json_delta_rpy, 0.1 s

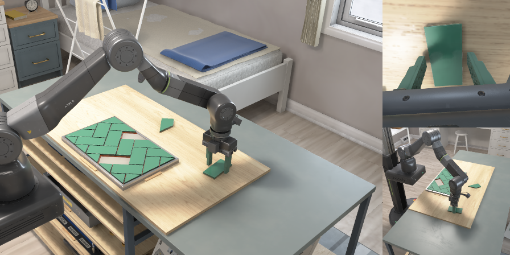R 656 -313 32, 0 0 -100, 15 -99 0, 62. Base. Camera -312 -1179 970, 59 62 -52, 73 -68 3

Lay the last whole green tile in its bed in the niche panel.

{"arm": {"position": {"x": -0.1, "y": -0.3, "z": 0.5}, "grip": 0.40}}
